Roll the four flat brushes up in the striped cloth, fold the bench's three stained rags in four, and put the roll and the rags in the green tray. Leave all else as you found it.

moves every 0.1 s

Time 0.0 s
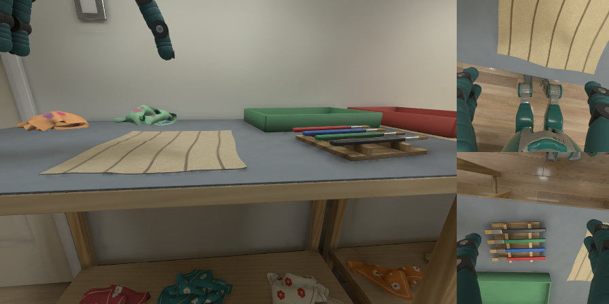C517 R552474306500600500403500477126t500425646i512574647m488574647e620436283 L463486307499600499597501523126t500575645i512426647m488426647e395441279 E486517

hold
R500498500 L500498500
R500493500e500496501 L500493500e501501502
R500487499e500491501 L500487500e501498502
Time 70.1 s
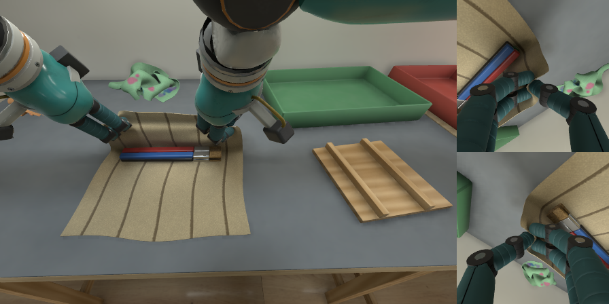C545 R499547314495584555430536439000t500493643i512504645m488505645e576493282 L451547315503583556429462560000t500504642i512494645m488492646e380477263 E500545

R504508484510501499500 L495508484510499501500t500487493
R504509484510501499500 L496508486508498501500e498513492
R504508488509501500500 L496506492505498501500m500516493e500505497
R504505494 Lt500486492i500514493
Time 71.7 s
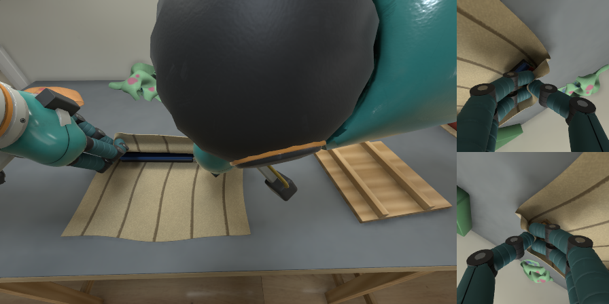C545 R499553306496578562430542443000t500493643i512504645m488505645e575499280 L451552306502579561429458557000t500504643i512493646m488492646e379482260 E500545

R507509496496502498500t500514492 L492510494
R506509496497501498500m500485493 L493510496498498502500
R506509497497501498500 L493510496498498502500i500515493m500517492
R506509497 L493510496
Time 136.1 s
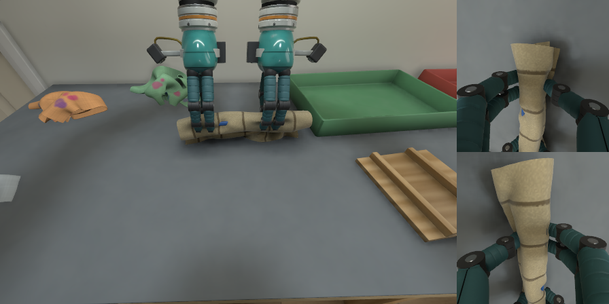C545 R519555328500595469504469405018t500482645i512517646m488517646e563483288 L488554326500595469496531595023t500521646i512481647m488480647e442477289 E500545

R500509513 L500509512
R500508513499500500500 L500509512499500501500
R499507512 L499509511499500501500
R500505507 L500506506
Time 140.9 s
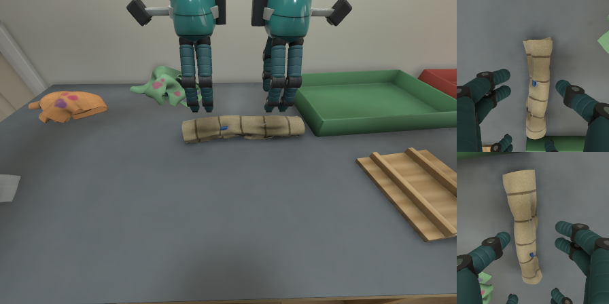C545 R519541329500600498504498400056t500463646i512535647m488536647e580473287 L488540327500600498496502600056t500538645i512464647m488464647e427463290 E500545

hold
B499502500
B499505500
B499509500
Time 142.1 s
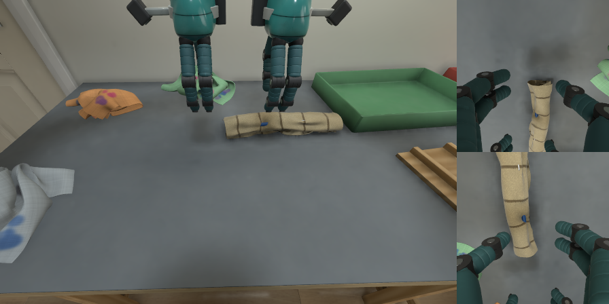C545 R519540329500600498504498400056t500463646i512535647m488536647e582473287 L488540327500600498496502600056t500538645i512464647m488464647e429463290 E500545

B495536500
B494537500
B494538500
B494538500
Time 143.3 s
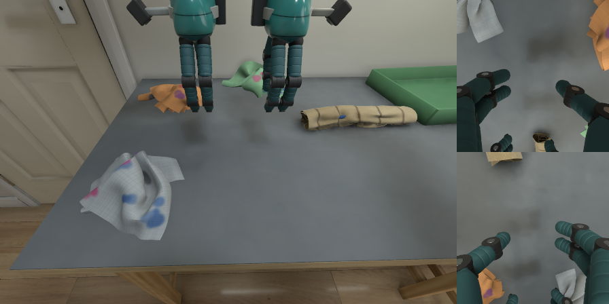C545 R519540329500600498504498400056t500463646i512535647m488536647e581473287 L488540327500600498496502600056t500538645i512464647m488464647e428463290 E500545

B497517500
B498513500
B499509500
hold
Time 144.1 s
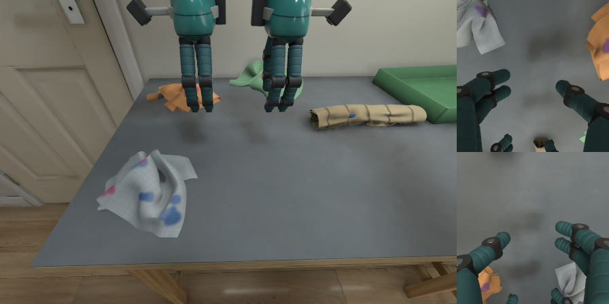C545 R519540329500600498504498400056t500463646i512535647m488536647e580473287 L488540327500600498496502600056t500538645i512464647m488464647e427463290 E500545

L499500499500501500500t500499500i500501500m500501500
L499500495500508500500t500497500i500502500m500502500
L498501491500514500500t500490499i500507499m500508499
L496501490500517500500t500497500i500503500m500503500
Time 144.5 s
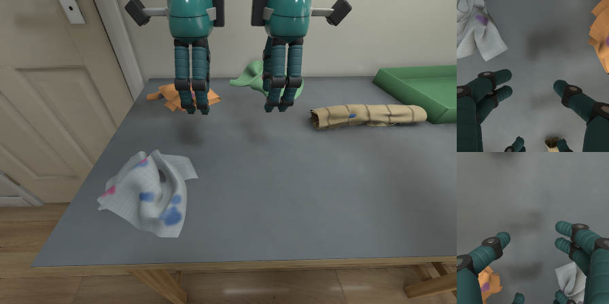C545 R519541329500600498504498400056t500463646i512535647m488536647e580473287 L488540325499600498511502599047t500532645i512468646m488468646e425462290 E500545

L496501489500518501500t500489498i500509499m500509499
L497500489500518501500t500503500i500498500m500498500
L497500489500518500500
L497501489500517500500t500506501
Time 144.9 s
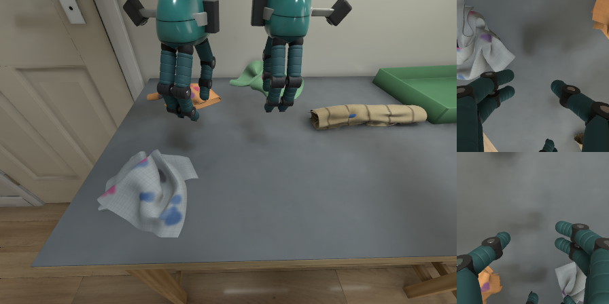C545 R519541329500600498504498400056t500463646i512535647m488536647e580473287 L486540320499600499537502593047t500533645i512468646m488469646e422462289 E500545

L497501489499517500500
L496501489499518501500
L496500489500518501500
L497500489500517500500
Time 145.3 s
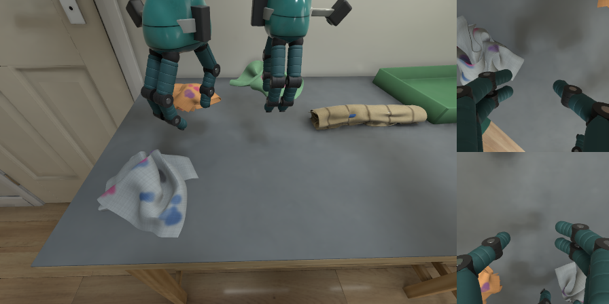C545 R519541329500600498504498400056t500463646i512535647m488536647e580473287 L484540315497600499561503579050t500534645i512467646m488467646e420461288 E500545

L497501489500517500500
L496501489500518500500
L497501489500518500500
L497501489500518501500
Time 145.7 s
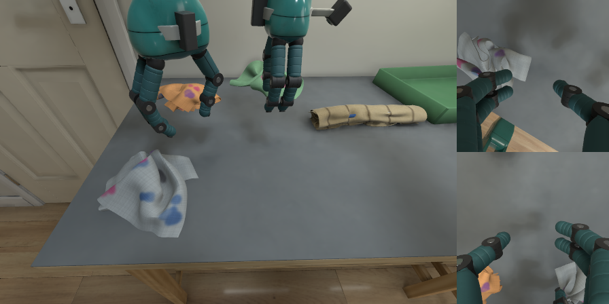C545 R519541329500600498504498400056t500463646i512535647m488536647e580473287 L483541310497600499580503560050t500534645i512467646m488467646e417461288 E500545

L497501489500517501500
L497500489500517500500
L496500489499518500500
L496501489499518500500
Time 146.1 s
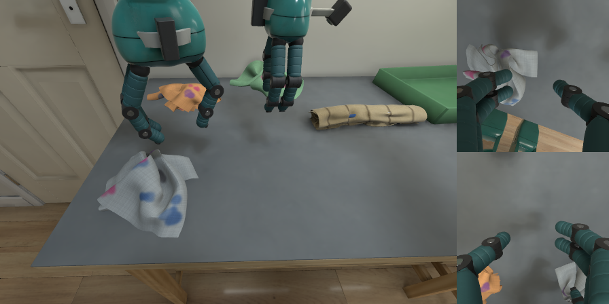C545 R519540329500600498504498400056t500463646i512535647m488536647e580473287 L481541305497600500593503536050t500534645i512467646m488467646e414460287 E500545

L497501489500517501500
L497500489500517501500
L497500489500518500500
L497501489500518500500
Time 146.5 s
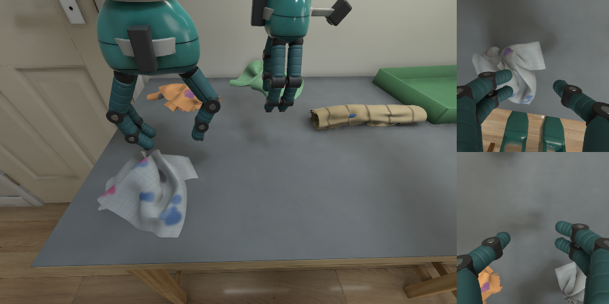C545 R519541329500600498504498400056t500463646i512535647m488536647e580473287 L480541300496600501599504510050t500534645i512467646m488467646e412460286 E500545

L497501489500517500500e497495499
L497500489500517500500
L496500489500518501500
L496501488500518501500
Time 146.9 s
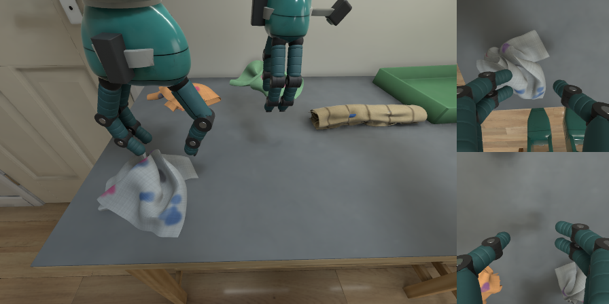C545 R519540329500600498504498400056t500463646i512535647m488536647e580473287 L478541295496600502598504483050t500534645i512467646m488467646e411458285 E500545

L497501489500517500500
L497501489499517500500
L496501489499518501500
L496501489500518501500
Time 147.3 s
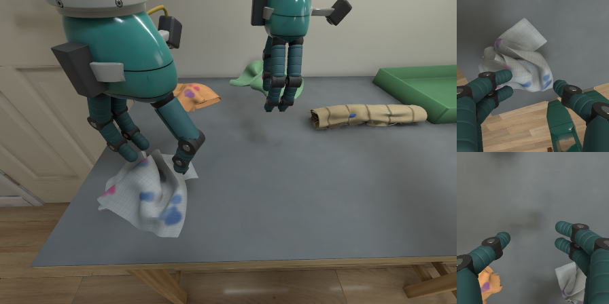C545 R519540329500600498504498400056t500463646i512535647m488536647e580473287 L477542290496600502590505457050t500534645i512467646m488467646e409458285 E500545

L497500489500517500500
L497500488500517500500
L497501489500518500500
L497501489500518500500
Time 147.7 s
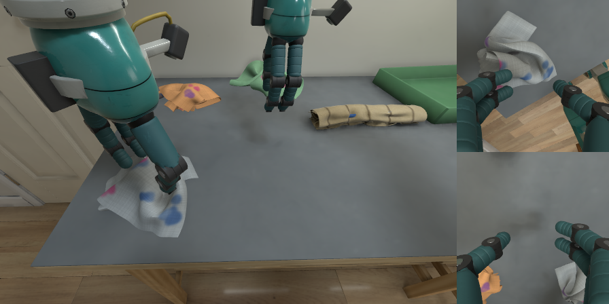C545 R519540329500600498504498400056t500463646i512535647m488536647e580473287 L475542286497600504576504435050t500534645i512467646m488467646e407457284 E500545

L497501490500516501500
L498500493500510501500
L499500498
hold
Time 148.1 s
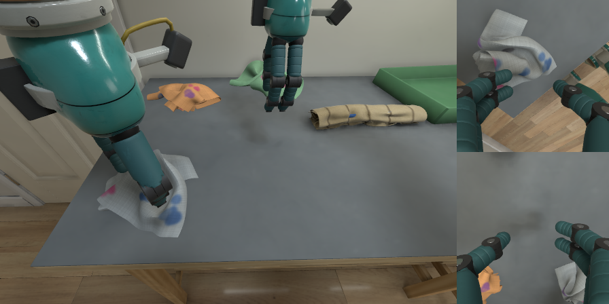C545 R519540329500600498504498400056t500463646i512535647m488536647e580473287 L475542283497600504567505426050t500534645i512467646m488467646e406457284 E500545

hold
L502507499500502500500t500496500i500503500m500504500
L504514497501504501500t500495500i500504500m500505500
L505516497501505501500
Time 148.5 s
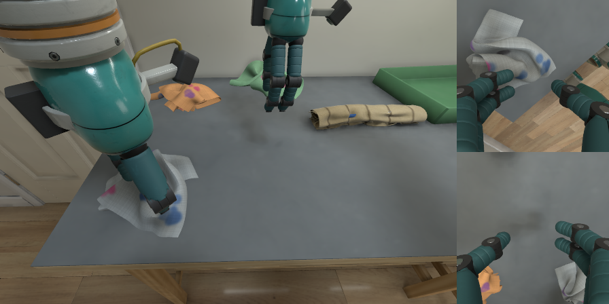C545 R519540329500600498504498400056t500463646i512535647m488536647e580473287 L476546282496600505564506423044t500531645i512469646m488470646e408459284 E500545

L505515498502505501500t500498500i500501500m500501500e510507504
L504516497502505501500t500491498i500506499m500506499
L504515497501505501500t500498500i500501500m500502500
L502513498t500492498i500506499m500506499
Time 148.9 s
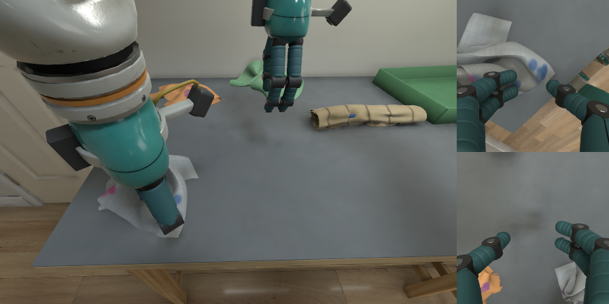C545 R519541329500600498504498400056t500463646i512535647m488536647e580473287 L477553281495600507558508419035t500526645i512473646m488474646e412463286 E500545

L501510499501501500500t500504501i500499501m500498501
L500508500
L500508500500500500500i500498501
L500508500
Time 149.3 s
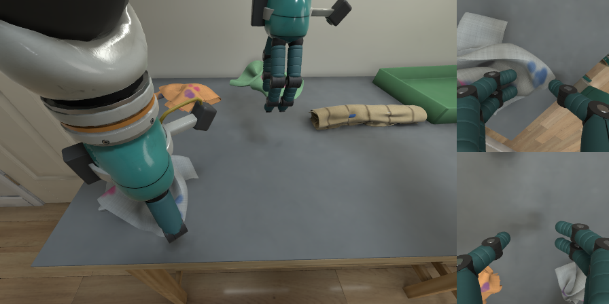C545 R519541329500600498504498400056t500463646i512535647m488536647e580473287 L477556281495600507558509419039t500529645i512472647m488473647e413466286 E500545

L500509500m500499500
L500508500
L500508500
L500508500
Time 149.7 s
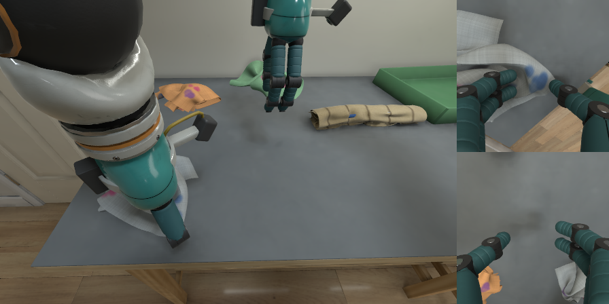C545 R519541329500600498504498400056t500463646i512535647m488536647e580473287 L477560281495600507558509419039t500529645i512473646m488472647e413469286 E500545

L500508500
hold
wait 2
Lt500498500i500502500m500503499
L499502501t500492498i500506499m500508498
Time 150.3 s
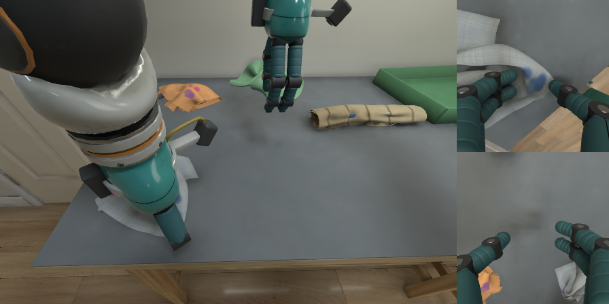C545 R519541329500600498504498400056t500463646i512535647m488536647e580474287 L478561281495600507558508419039t500528645i512473646m488472647e414470286 E500545

Lt500486496i500511497m500512497
L499502501t500485496i500511497m500511497
Lt500485495i500511497m500511497
Lt500493499i500506499m500506499
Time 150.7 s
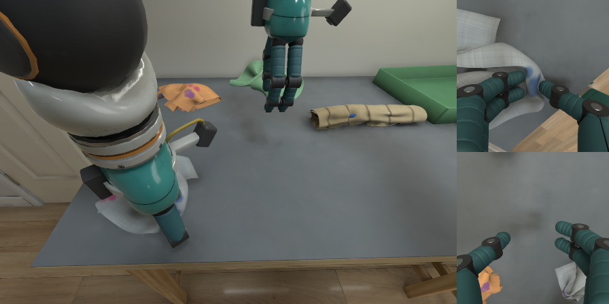C545 R519541329500600498504498400056t500463646i512535647m488536647e580473287 L477562281495600507558509419013t500514641i512484644m488484644e414470286 E500545

Lt500499501i500502501m500502501
Lt500503503i500499502m500499502
Lt500507503i500495502m500496502
L500501500t500510503i500493502m500493502
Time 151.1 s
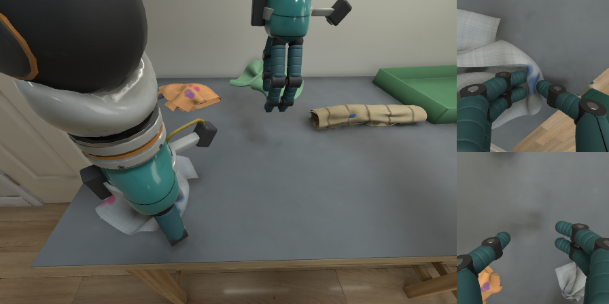C545 R519540329500600498504498400056t500463646i512535647m488536647e580473287 L477562281495600507558509419011t500514643i512485645m488485645e414470286 E500545

Lt500510503i500492502m500492502
Li500493501
Lt500507502i500493502
Lt500505502i500496501m500501500
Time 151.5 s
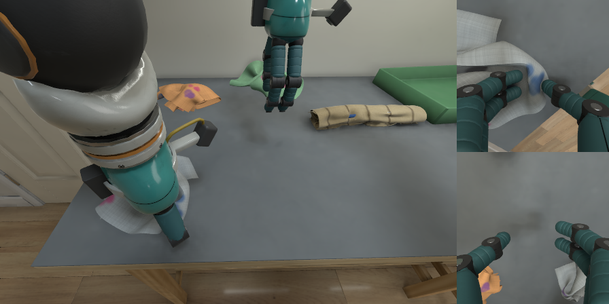C545 R519541329500600498504498400056t500463646i512535647m488536647e580473287 L477562282495600508558509419024t500519644i512478646m488478647e414470286 E500545

Lt500505502i500500501
Lt500500501i500503499
Lt500491497i500509497m500508497
Lt500483493i500515495m500514495
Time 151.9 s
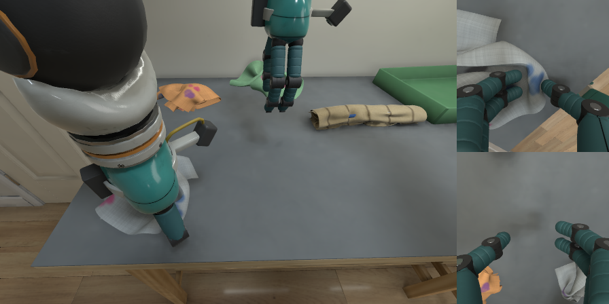C545 R519541329500600498504498400056t500463646i512535647m488536647e580474287 L477562281495600507558509419021t500518644i512480646m488480646e413470286 E500545

Lt500483493i500514495m500514495
Lt500490497i500509498m500509498
Lt500498501i500503500m500503500
Lt500501502i500501501m500500501
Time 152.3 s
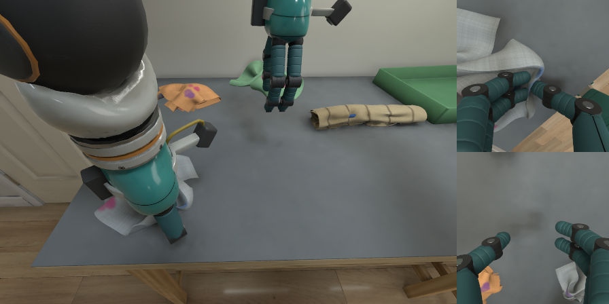C545 R519540329500600498504498400056t500463646i512535647m488536647e580473287 L477562281495600507558509419000t500506641i512489644m488491643e414470286 E500545

Lt500503502i500500501m500499501
Lt500503502i500499501m500498501
Lt500504502i500498501m500498502
Lt500504502i500498501m500498502
Lm500498502
Li500498501
Lt500498500i500502500m500502499
Lt500491497i500507498m500508497
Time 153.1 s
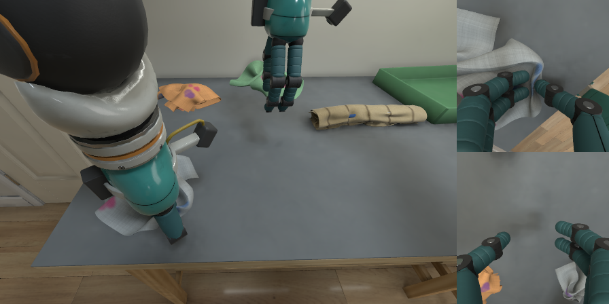C545 R519541329500600498504498400056t500463646i512535647m488536647e580473287 L477562281495600507558509419005t500510644i512488645m488489646e414470286 E500545

Lt500484492i500513495m500513494
Lt500484492i500513495m500513495
Li500513495
hold
Lm500511495
Lt500485492
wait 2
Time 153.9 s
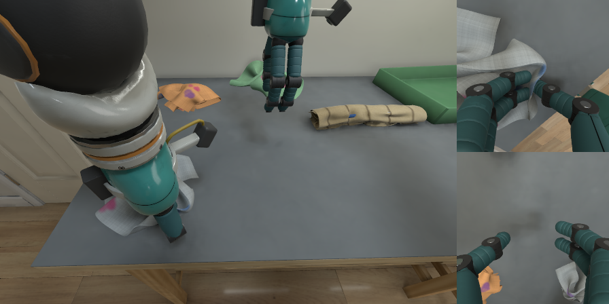C545 R519541329500600498504498400056t500463646i512535647m488536647e580473287 L477562281495600507558509419000t500507643i512490645m488493644e414470286 E500545

R498500498500505500500t500501500i500499500m500499500 L499496500
R497500496501511500500 L499493500
R496500495501513500500 L498491500
R496500495500513500500 L498491500i500512495
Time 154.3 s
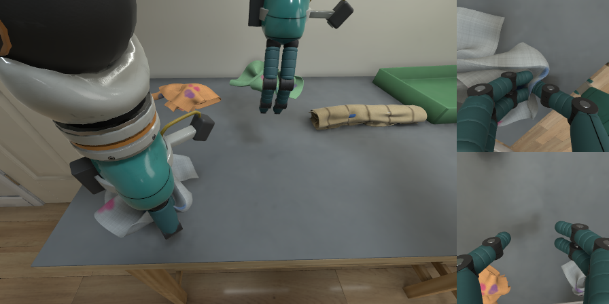C545 R518540327500600499489499401054t500463646i512535647m488535647e580474287 L477559281495600507558509419000t500506642i512492645m488493644e413469286 E500545

R496499495500513500500 L498491500
R496500495501513500500 L498491500
R496500495501513500500 L498490500
R495500495500513500500 L498491500500501500500
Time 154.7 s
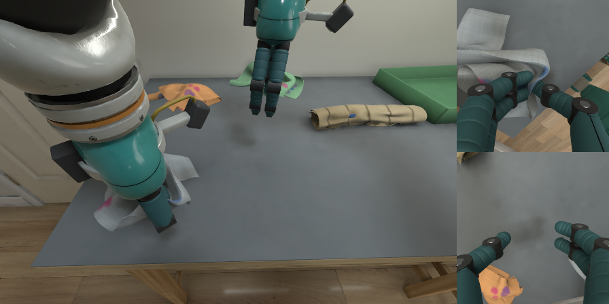C545 R516540325500600500469500405054t500463646i512535647m488535647e580474287 L476555281495600507558509419000t500506642i512492645m488493644e411466285 E500545

R492500494500514500500 L495493499499505500500
R488501492500517500500 L492494499499508500500
R486501492499518501500 L490495500499510500500
R487501492499518501500 L490495500499511500500
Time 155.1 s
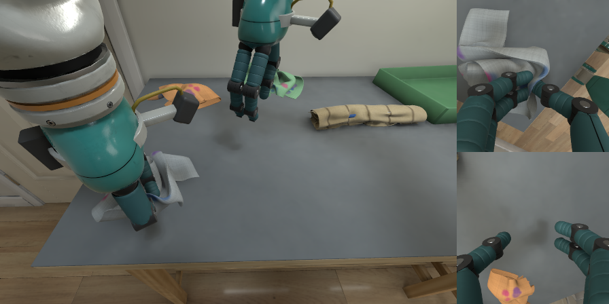C545 R511541322499600500446499416054t500463646i512535647m488535647e578476287 L472552281496600507547508412000t500506642i512492645m488493644e408462284 E500545

R487501492500517500500 L491495500499511500500e492489496
R486501493500517500500 L491495500499510500500
R487500493500518501500 L490495500499510500500
R487501492500518501500 L490495499499510500500
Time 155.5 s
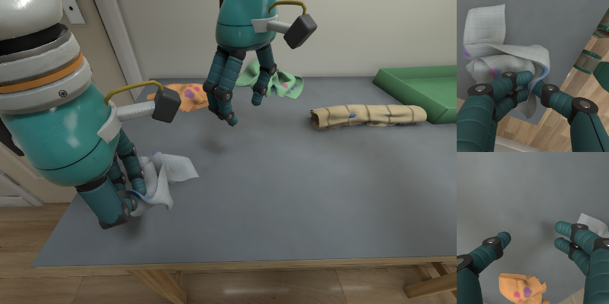C545 R505541319499600500426499433054t500463646i512535647m488535647e574477288 L468550281498600506533506406000t500506642i512492645m488493644e403458282 E500545

R487501492500518501500e492501502 L491494499499511500500
R486501492499518501500 L491494500499511500500
R486501493499517501500 L491495500499510500500
R487501493500517501500 L491495500499510500500
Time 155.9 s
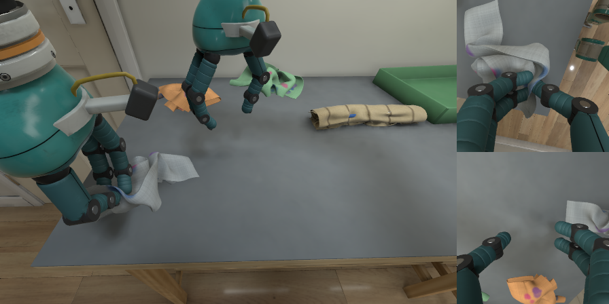C545 R499541315498600500411498455054t500463646i512535647m488535647e570478288 L464547281499600504517505402000t500506642i512492645m488493644e399455280 E500545

R487501492500518500500 L491495500499510500500
R487501492500518500500 L490495500499510500500
R486500493500518501500 L490495500499511500500
R487501492499518501500 L491495499499511500500
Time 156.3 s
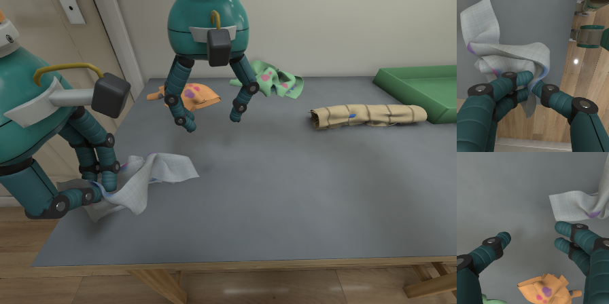C545 R493541312497600501402497482054t500463646i512535647m488535647e566480288 L460545281500600503501503400000t500506642i512492645m488493644e395452276 E500545

R487501492499517501500 L491495499499510501500
R487501492500517501500 L491495500499510501500
R487500493500518500500 L490495500499510500500
R486501492500518500500 L490495500499510500500
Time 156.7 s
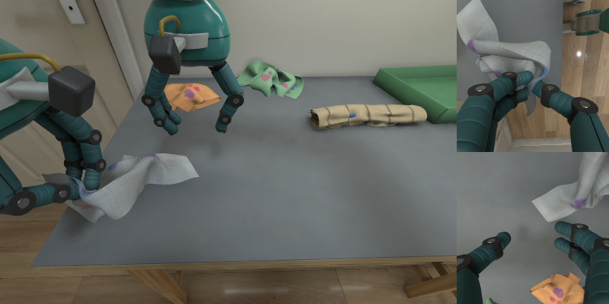C545 R487542309497600501400497509054t500463646i512535647m488535647e562482288 L456543280500600502485502401000t500506642i512492645m488493644e391449273 E500545

R486501493500518501500 L490494500499511500500e493491492
R486501492500517501500 L491494500499511500500e493491492
R487500492500517501500 L491495500499510500500e493493492
R488501493499517501500 L492496499499509500500
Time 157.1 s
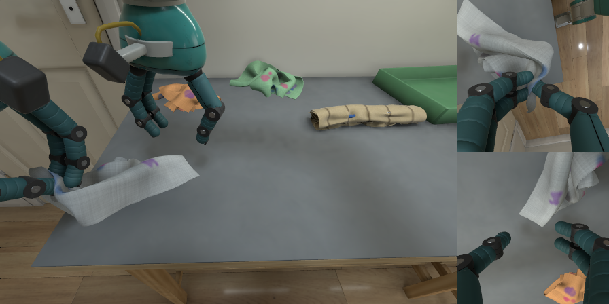C545 R481542305496600502406496535054t500463646i512535647m488535647e557484287 L452541280500600500470500405000t500506642i512492645m488493644e388446270 E500545

R493501496500510500500 L495497500499506500500
R497500499500503500500 L498499500
R500500500
R500500500
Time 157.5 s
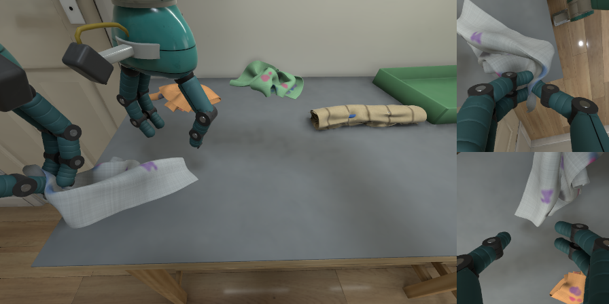C545 R480542305496600502409496540054t500463646i512535647m488535647e555485287 L451540280500600500466500406000t500506642i512492645m488493644e387445269 E500545

hold
hold
R498508499500497500500t500504500i500497500m500497500
R496515497500494501500t500505500i500495500m500495500
R495518496500492501500t500505500m500495500
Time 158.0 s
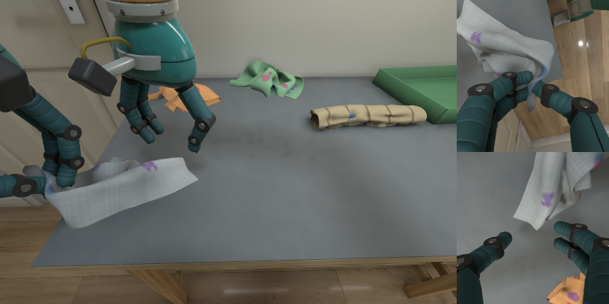C545 R479546304495600501407495536050t500466646i512533647m488533647e555486287 L451540280500600500467500406000t500506642i512492645m488493644e387446269 E500545

R495518497501492501500t500505499i500496499m500496499e497505499
R495518498501492500500t500502500i500498500m500498500
R496517498500493500500
R498514498500496501500
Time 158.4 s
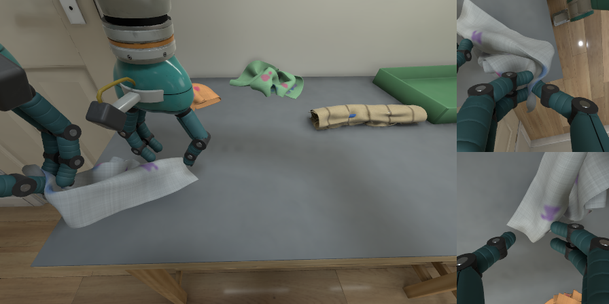C545 R477553303495600501403495525043t500470645i512530646m488530646e553489286 L451540280500600500467500406000t500506642i512492645m488493644e387445269 E500545

R499511499
R500509500
R500509500
R500510500
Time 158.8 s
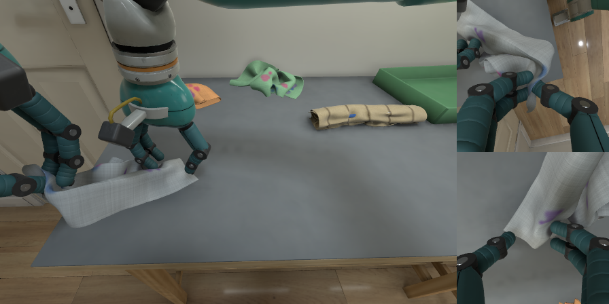C545 R477558303494600501403494524043t500469646i512529647m488530647e553491285 L451540280500600500467500406000t500506642i512492645m488493644e387445269 E500545

R500510500
R500510500
R500509500
R500506500 Lt500486493
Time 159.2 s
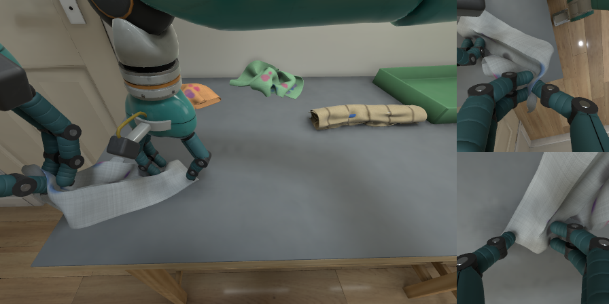C545 R477562303494600501403494524043t500469646i512529647m488530647e552493284 L451540280500600500467500406000t500505642i512492645m488493644e387445269 E500545

hold
Lm500512495
Li500512494
Ri500501500
Rt500503500i500498500m500497500 Lt500486492
Rt500509498i500493499m500493499 Li500513494
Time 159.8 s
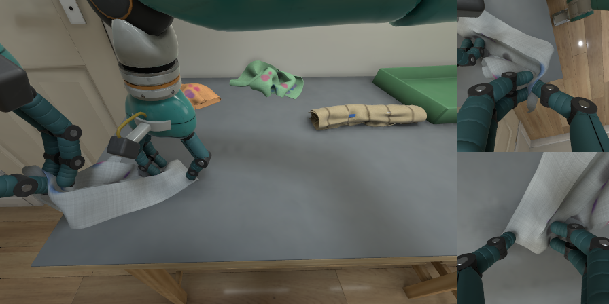C545 R477562303494600501403494524042t500470645i512529646m488529647e552493284 L451540280500600500467500406000t500505643i512492645m488493645e387446269 E500545

Rt500515496i500489497m500489497
Rt500516496i500488498m500490498
Rt500516495i500487497m500489497
Rt500507499i500492499m500494499
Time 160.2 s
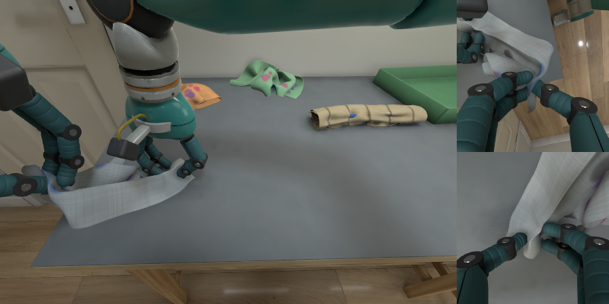C545 R476562303494600501403494524014t500487641i512518644m488517644e552494284 L451540280500600500467500406000t500505643i512492645m488493645e387445269 E500545

Rt500501501i500495500m500497500
Rt500496502i500501501m500502501
Rt500491503i500505502m500506502
Rt500488503i500508502m500509502
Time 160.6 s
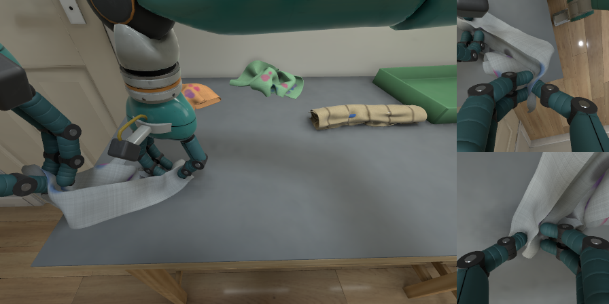C545 R477562303494600501403493524017t500484643i512517644m488518645e552494284 L451540280500600500467500406000t500505643i512492645m488493645e387445269 E500545

Rt500489503i500508503m500508502
Rt500489503i500509503
Rt500491503i500506503m500501501
Rt500492503i500506502
R501503500t500496502i500502501m500497500
